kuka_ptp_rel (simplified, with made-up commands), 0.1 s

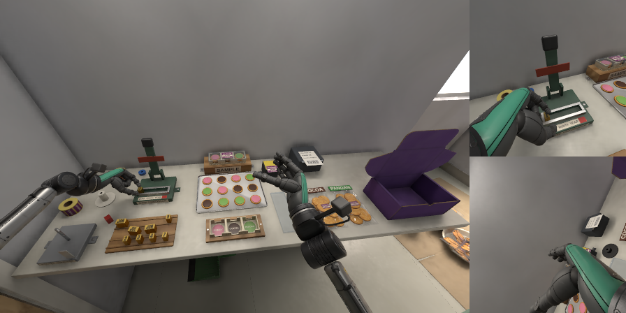R joints -22 14 -9 132 -36 -14 144, 456 -142 274, 71 68 17, 70 -71 -9, 96, tips 15 -12 123, 21 106 124, 4 106 125, -13 107 122, -28 104 102. L joints 32 48 -30 73 79 -44 8, 588 308 79, 4 -51 -86, -100 -5 -1, 12, tips 15 -28 124, 15 -66 126, 6 -43 72, -10 -41 63, -22 -39 57. Torso joints 326. Base. Camera 110 -10 594, 77 -9 -63, -11 -99 1

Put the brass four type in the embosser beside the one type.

R: PTP_REL {A1 0.15, A2 0.07, A3 0.00, A4 -0.15, A5 0.09, A6 -0.04, A7 0.03}
L: PTP_REL {A1 -4.62, A2 2.98, A3 1.29, A4 5.40, A5 0.64, A6 1.55, A7 2.53}
L: GRIP(11.5)
L: SET_middle({middle_x 0.1, middle_y 0.1, middle_z 1.1})
L: SET_ring({ring_x 0.0, ring_y 0.5, ring_z 0.9})
